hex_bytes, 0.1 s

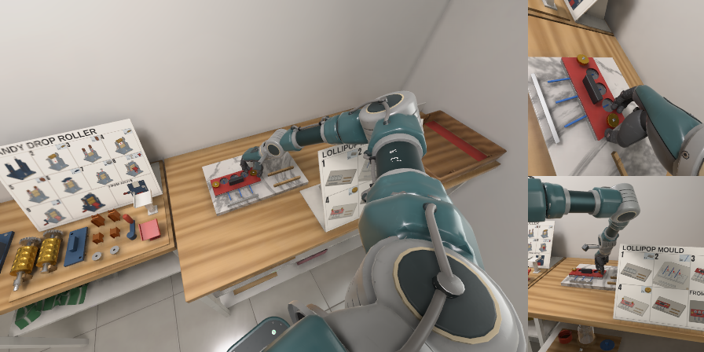R -46 645 541, 1 100 1, -84 0 54, 39, tips 15 19 124, 24 73 125, 7 73 125, -10 40 66, -21 39 60. Base. Head -34 51. Camera 699, 0 78 63, 100 0 0

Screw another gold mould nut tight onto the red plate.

7FD8038098098167569AD800800800800800800800800800800800800800800800800800800800800
